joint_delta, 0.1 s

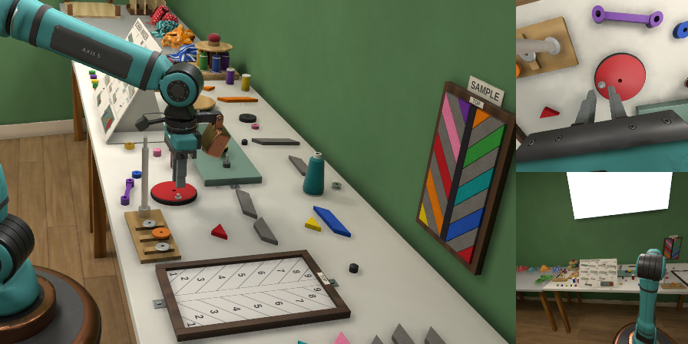R joints 41 -14 121 0 72 -26, 394 -292 62, 0 0 -100, 27 96 0, 23. Base. Camera -290 -1435 690, 57 71 -41, 80 -59 8

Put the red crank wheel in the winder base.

R500500503498496501500 B500500500
